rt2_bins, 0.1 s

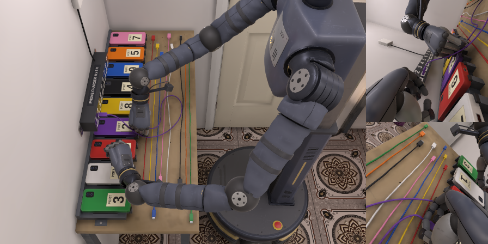R 531 49 20, 4 -17 -98, -3 98 -17, 0, tips 20 38 106, 20 50 108, 6 44 70, -10 41 63, -22 39 57. L 627 196 84, 65 -42 -64, 2 85 -53, 1, tips 17 -35 106, 18 -58 108, 6 -43 74, -10 -40 66, -21 -39 59. Base. Camera 369 804 1144, 2 -58 -82, -100 -3 0

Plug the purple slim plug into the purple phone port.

0 128 128 128 128 128 128 254 128 128 128 128 128 128 128 128 128 128 128 128 128 128 128 128 128 128 128 128 128 254 128 128 128 128 128 128 128 128 128 128 128 128 128 128 128 128 128 128
